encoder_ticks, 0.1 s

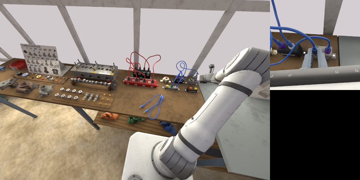R joints 33 39 97 84 32 -115, 702 -277 119, 75 15 -64, 18 -98 -1, 11. Torso joints 495. Base. Head 10 50. Camera 0 163 672, 63 11 -77, 17 -98 0
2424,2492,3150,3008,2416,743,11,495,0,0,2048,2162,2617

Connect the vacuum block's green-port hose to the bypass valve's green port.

2406,2530,3102,3006,2403,761,0,495,0,0,2048,2161,2617
